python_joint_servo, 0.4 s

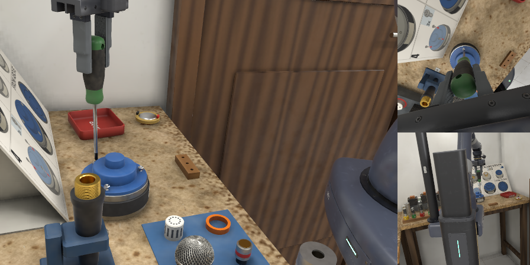R joints 7 36 72 0 72 14, 558 -63 226, -1 0 -100, -36 -93 0, 33. Torso joints 518. Camera 401 496 392, -1 -91 -42, -99 -3 11
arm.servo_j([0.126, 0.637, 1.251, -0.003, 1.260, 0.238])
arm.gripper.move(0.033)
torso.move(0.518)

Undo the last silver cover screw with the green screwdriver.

arm.servo_j([0.129, 0.634, 1.255, -0.003, 1.256, 1.160])
arm.gripper.move(0.023)
